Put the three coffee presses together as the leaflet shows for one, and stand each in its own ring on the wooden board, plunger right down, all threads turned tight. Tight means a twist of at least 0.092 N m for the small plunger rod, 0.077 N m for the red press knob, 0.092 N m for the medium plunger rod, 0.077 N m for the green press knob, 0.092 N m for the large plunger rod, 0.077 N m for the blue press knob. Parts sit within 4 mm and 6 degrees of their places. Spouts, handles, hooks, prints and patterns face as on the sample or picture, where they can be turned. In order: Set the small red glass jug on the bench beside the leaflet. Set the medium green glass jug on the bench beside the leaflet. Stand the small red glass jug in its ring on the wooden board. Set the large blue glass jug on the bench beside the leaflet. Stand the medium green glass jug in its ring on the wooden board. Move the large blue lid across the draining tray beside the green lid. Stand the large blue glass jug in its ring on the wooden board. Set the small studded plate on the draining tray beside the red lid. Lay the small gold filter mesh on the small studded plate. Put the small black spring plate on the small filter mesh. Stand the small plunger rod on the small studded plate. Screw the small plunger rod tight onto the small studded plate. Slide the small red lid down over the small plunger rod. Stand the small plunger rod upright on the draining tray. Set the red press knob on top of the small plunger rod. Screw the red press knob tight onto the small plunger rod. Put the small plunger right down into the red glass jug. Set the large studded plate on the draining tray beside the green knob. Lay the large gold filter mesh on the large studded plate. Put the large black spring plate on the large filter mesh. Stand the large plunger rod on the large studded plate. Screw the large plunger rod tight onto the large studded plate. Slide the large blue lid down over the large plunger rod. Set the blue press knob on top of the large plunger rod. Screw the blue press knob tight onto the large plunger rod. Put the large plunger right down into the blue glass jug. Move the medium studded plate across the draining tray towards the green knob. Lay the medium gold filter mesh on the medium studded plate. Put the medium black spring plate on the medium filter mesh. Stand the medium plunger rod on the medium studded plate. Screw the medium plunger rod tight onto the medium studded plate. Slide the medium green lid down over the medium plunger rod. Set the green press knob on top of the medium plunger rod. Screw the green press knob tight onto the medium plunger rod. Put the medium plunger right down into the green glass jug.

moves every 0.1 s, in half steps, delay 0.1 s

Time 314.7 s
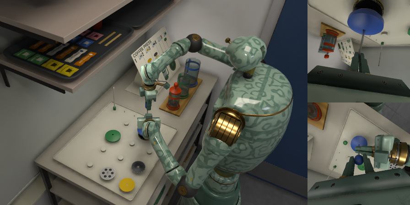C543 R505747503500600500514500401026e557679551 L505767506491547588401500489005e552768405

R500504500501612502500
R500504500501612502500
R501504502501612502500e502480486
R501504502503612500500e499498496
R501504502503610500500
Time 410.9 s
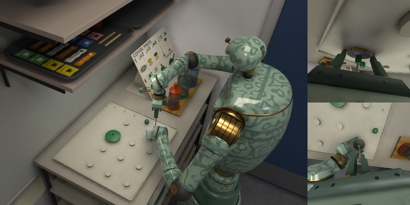C543 R516758500500600500498500600014e559709557 L518798502493576565401500489072e545762397

R500500500500386500500
R502500499501386502500
R500500500501386502500
R499498498502386499500e505534483
R500498500502410499500
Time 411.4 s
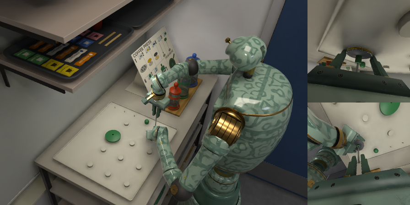C543 R516758500500600500413500549014e560718555 L518798502493576565401500489072e545762397

R502500499500456500500
R502500499500488500500
hold
R500498500500500500486
hold
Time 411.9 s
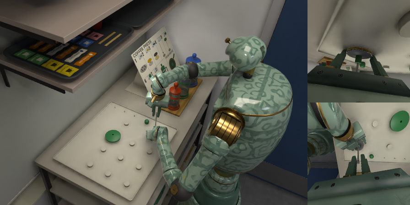C543 R516758500500600500402500521014e561722553 L518798502493576565401500489072e545763397

hold
hold
R500500500501526502500
R500500500501570502500
R500500500500602503500
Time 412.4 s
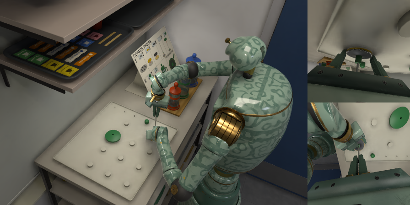C543 R516758500501600500406501534005e561721553 L518798502493576565401500489072e545763397

R501500502501612502500e497472512
R501500502501614502500
R503500500501614502500
R502500499500614500500
R502500499500614500500
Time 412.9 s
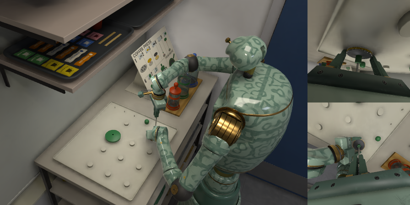C543 R516758500499600500479500598005e559713556 L518798502493576565401500489072e545762397

R502500499500614500500
R502502499500614500500
R503502498497614500500e498474504
R503502498498614501500
R502502499498614501500
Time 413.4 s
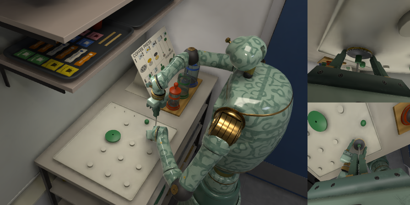C543 R516758500500600501574500567005e558703558 L518797502493576565401500489072e545762397

R500502497498614501500
R500504497498616501500
R500504497498616501500
R499504498500614503500
R499504498501614502500
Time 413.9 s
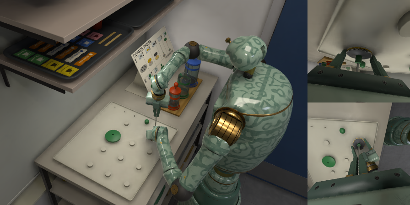C543 R516758500500600500595500469005e558693557 L518797502493576565401500489072e545762397

R502504499501614502500
R500504500501614502500
R500504500501614502500
R500506500500614500500
R502506499500614500500
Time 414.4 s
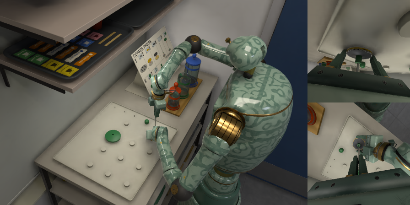C543 R516758500500600500521500402005e558683555 L518798502493576565401500489072e545762397

R503506500500614500500
R503506500500614500500
R502506499500614500500
R502506499501614502500
R503506500501614502500
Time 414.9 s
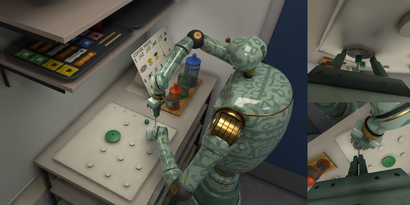C543 R516758500500600500426500433005e558673550 L518798502493576565401500489072e545762397

R501506502501588502500
R501506502502546499500
hold
hold
R501506502500498500510
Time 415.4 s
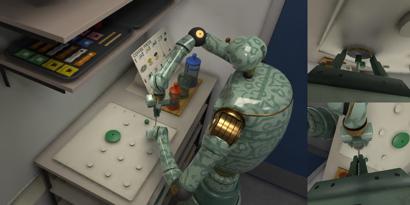C543 R516758500500600500402500478005e559668545 L518798502493576565401500489071e545762397

R500506500500498500509
R502504499
R502498499
R502498499500492500500
R502498499500454500500
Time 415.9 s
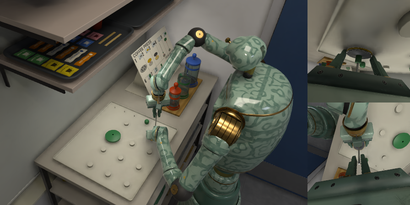C543 R516759500500600500403500477014e559668546 L518798502493576565401500489071e545762397

R500498500500412500500
R500498500499388498500
R500500500499384498500
R500500500500386500500
R502500499500386500500
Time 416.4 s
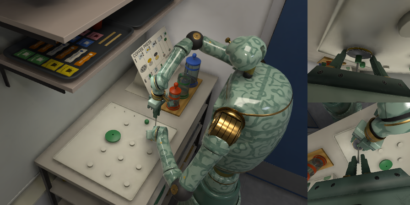C543 R516759500500600500452500412014e558676551 L518798502493576565401500489071e545762397

R502498499500386500500
R500500500502386499500
R499500498502386499500
R500500497499386498500
R500498500499386498500
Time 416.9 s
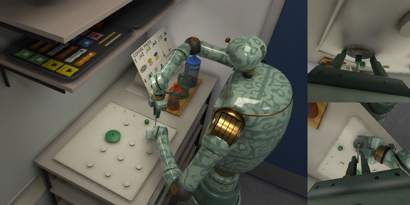C543 R516758500500600500552500414014e557686556 L518798502493576565401500489071e545762397

R501498502500386500500
R500500500500386500500
R500500497502386499500
R500500500502386499500
R500498500500384500500
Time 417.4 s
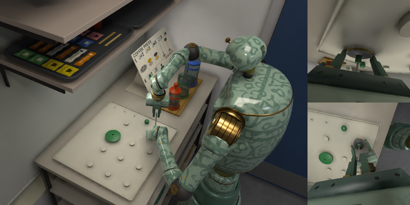C543 R516758500500600500600500502014e558696558 L518798502493576565401500489071e545762397

R500498500500386500500
R502500499500386500500
R502500499500386500500
R500500500500384500500
R500498500500386500500
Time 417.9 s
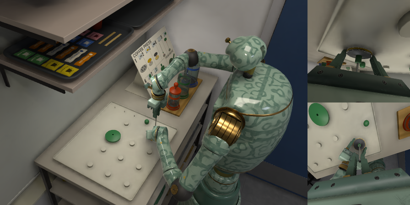C543 R516758500500600500549500587014e558705558 L518798502493576565401500489071e545762397

R500498500500386500500
R500500500500386500500
R500500500502386499500
R500500500503386500500e504538486
R500498497501386502500
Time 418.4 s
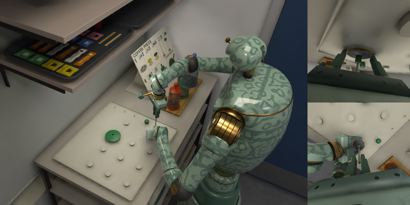C543 R516758500500600500449500586014e560713556 L518798502493576565401500489071e545762397

R502500499500384500500
R500498500500394500500
R500500500500432500500
R500500500500474500500
hold
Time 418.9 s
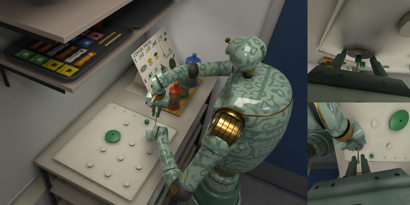C543 R516759500500600500402500521014e561721553 L518798502493576565401500489071e545762397

R502498499500500500487
hold
hold
hold
R498500501501508502500
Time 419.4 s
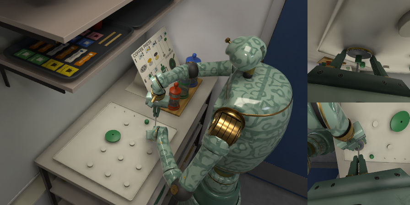C543 R516758500500600500402501520005e561721553 L518798502493576565401500489071e545762397

R500500500501548502500
R501500502501588502500e496478511
R501500502501610502500
R501500502501614502500
R501500502501616502500
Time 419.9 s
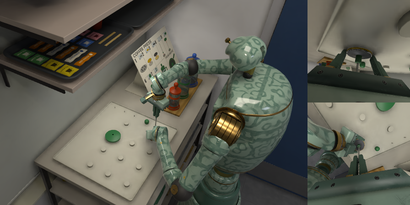C543 R516758500500600500433500575005e560717555 L518798502493576565401500489071e545762397

R503500500500614500500e496470508
R502500499500614500500
R502500499500614500500
R502502499498614501500
R502502499498616501500
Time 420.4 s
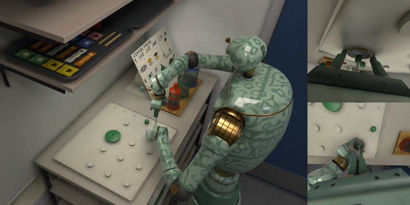C543 R516758500500600501531499595005e559708557 L518797502493576565401500489071e545762397

R503502498497616500500
R502502496497614500500
R500502497498612501500
R500504497498614501500e498474501
R500504497498614501500
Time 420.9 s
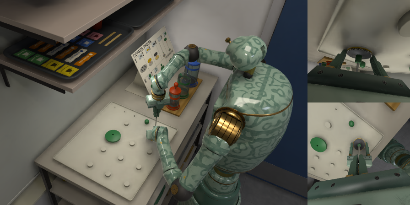C543 R516758500500600501598500521005e558698558 L518797502493576565401500489071e545762397

R500504497500614503500
R500504497500614503500
R500504500501614502500
R500504500500614500500
R500506500500616500500
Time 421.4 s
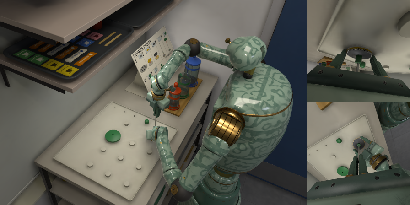C543 R516758500500600500567500426005e558689557 L518797502493576565401500489071e545763397

R502506499501616502500
R502506499501614502500
R502506499500614500500
R500506500500614500500
R502506499500614500500
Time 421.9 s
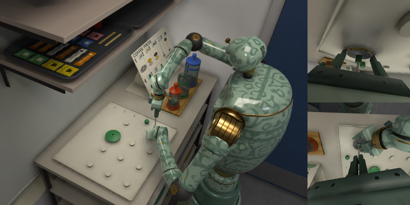C543 R516758500500600500469500405005e558679553 L518798502493576565401500489071e545763397

R502506499500614500500
R503506500501614502500
R503506500501606502500
R501506502501568502500
hold
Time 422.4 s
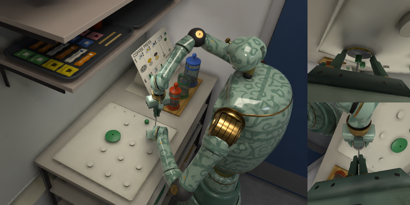C543 R516758500499600500404500473005e559669547 L518798502493576565401500489071e545763397

hold
hold
R502504499500500500526 L500500500500500500514
hold
hold
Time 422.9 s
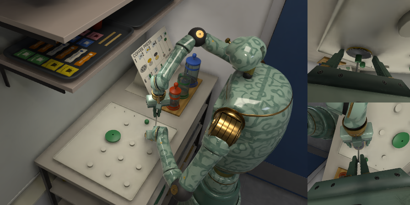C543 R516758500499600500402500479026e559668546 L518798502493576565401500489085e545763397

hold
R502494499500498500500 L502496496
R502484499 L503488490
R501470502500496500500 L496478482e500492484
R504456502498492501500 L487470474
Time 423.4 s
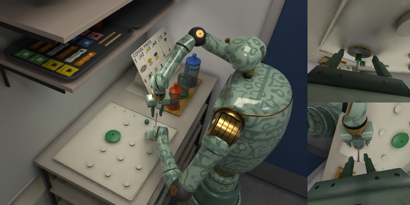C543 R516757500499600500403499477031e559668546 L518796500493576565401500489085e545762396

R507450505495478504540 L467468468500502500513
R512454509493456508540 L440472466
R520464515493434513540 L417480466
R525472519491416517540 L407484469
R528476519492408522534 L402486475500502500500
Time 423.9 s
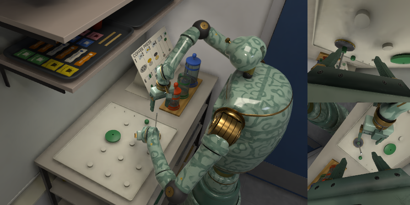C543 R520745502492600494418490443091e564663555 L504789492494576565400500490098e538756390

R528476519494406525500 L399488485
R528476519498408530500 L399490501500502500500e460486539
R528476519502408532500 L398494516
R529476521503410533500 L401496527
R527474522506410536500 L406496526
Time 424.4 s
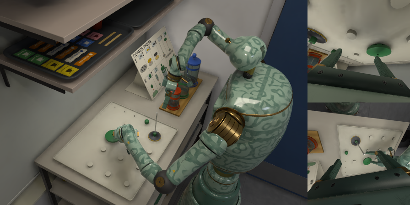C543 R527739507477595479494477403110e574669577 L477787492495575566400501492098e527750398

R528476519510414538500 L422498523498502501500
R526476517511418540500 L444498516
R524480514510432535500 L469500509
R516486510508452527500 L488500504
R509490505507472515500
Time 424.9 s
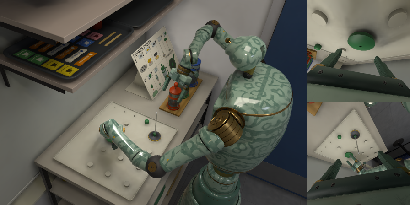C543 R534733512465587467563496423110e587679592 L461786496496576565400500493098e518745412

hold
hold
hold
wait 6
L502504499
L500512497
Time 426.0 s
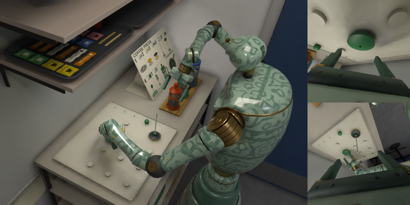C543 R534733512464587466569500428110e589680594 L461787496495576565400500493098e518745412

L500522497
L503530498
L503532498
L502530499
L500522500
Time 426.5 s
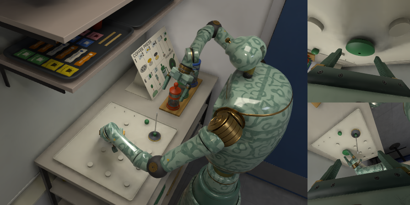C543 R534733512464587466569500428110e589680594 L461793496496576565400500493098e519747413

L500514500
L500506500
hold
hold
L502498499500500500481
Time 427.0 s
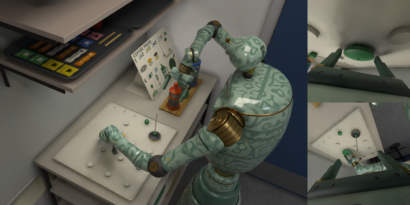C543 R534733512464587466569500428110e589680594 L461796496495576565400500493098e520748415

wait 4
L500500500500500500495
hold
hold
L501490502
L503478500
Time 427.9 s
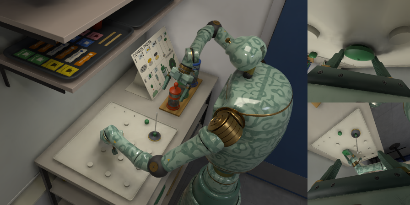C543 R534732512464587466569500428110e589680594 L461796496495576565400500493083e520748414

L507458499
L517442502
L534428504501500502500
L553422506
L569418507502498499500
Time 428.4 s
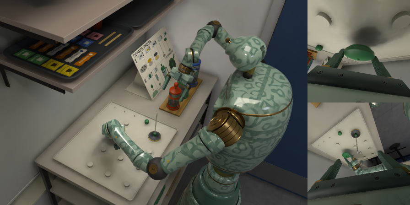C543 R534733512464587466569500428110e589680594 L465785496495576565400499492083e519746409

L576418506
L580416508
L580414508502500499500e494484479
L579414509
L580418508
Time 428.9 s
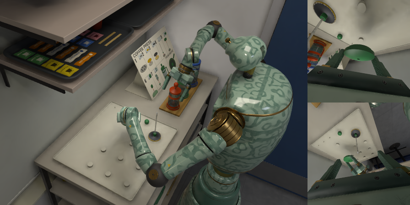C543 R534733512464587466569500428110e589680594 L484763498494575565400500491083e519742400

L583426508500500500500
L589438509
L594458510500498497500
L594478510
L576492509
